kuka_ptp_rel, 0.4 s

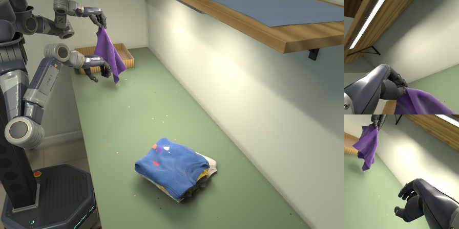R joints 78 55 -72 140 60 -74 17, 383 -146 1033, 26 16 -95, 81 50 31, 26, tips 15 26 124, 21 67 126, 4 68 125, -12 68 121, -28 70 109. L joints 50 71 -55 133 25 -114 58, 456 255 1130, 43 16 -89, -83 -32 -46, 0, tips 15 -40 125, 23 -50 126, 4 -49 126, -13 -47 122, -27 -49 109. Torso joints 568. Base. Camera 339 -1261 1563, 26 79 -56, 95 -31 1

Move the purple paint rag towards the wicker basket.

R: PTP_REL {A1 0.64, A2 0.09, A3 0.37, A4 -0.15, A5 0.90, A6 0.04, A7 -0.75}
R: GRIP(26.2)
L: PTP_REL {A1 0.25, A2 1.72, A3 -1.09, A4 0.27, A5 1.40, A6 -1.28, A7 2.41}
